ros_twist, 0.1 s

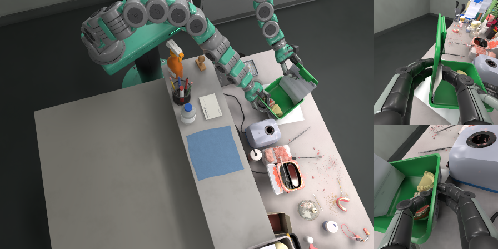R 760 222 50, 74 28 -61, 16 -96 -24, 0, tips 0 -6 145, 12 8 146, -12 9 146. L 742 380 155, 90 1 -43, 4 -100 6, 0, tips 0 6 146, 12 -10 147, -12 -11 147. Camera 872 -353 1209, -23 18 -96, 61 79 1

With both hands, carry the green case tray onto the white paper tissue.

right_twist: {linear: {x: -0.003, y: -0.001, z: -0.002}, angular: {x: 0.00, y: 0.00, z: 0.00}}
right_gripper: {position: 0.000}
right_thumb: {thumb_x: 0.000, thumb_y: 0.000, thumb_z: 0.000}
right_index: {index_x: 0.000, index_y: 0.000, index_z: 0.000}
right_middle: {middle_x: 0.000, middle_y: 0.000, middle_z: 0.000}
left_twist: {linear: {x: -0.001, y: 0.002, z: 0.000}, angular: {x: 0.00, y: 0.00, z: 0.00}}
left_gripper: {position: 0.000}
left_thumb: {thumb_x: 0.000, thumb_y: 0.000, thumb_z: 0.000}
left_index: {index_x: 0.000, index_y: 0.000, index_z: 0.000}
left_middle: {middle_x: 0.000, middle_y: 0.000, middle_z: 0.000}
